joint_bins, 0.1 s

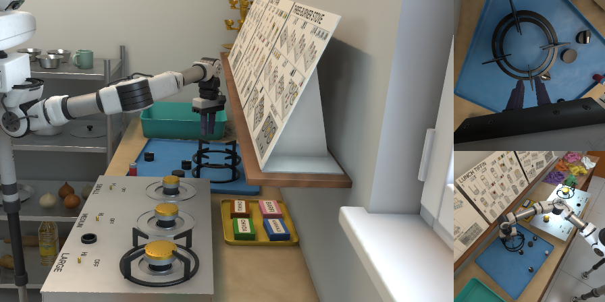R joints 18 106 -90 77 -75 94 -74, 792 218 148, 0 0 -100, -73 -69 0, 22. Torso joints 580. Base. Camera 767 -1458 667, 5 94 -33, 100 -4 5

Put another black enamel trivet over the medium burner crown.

128 125 125 130 125 124 131 52 128 128 128 128
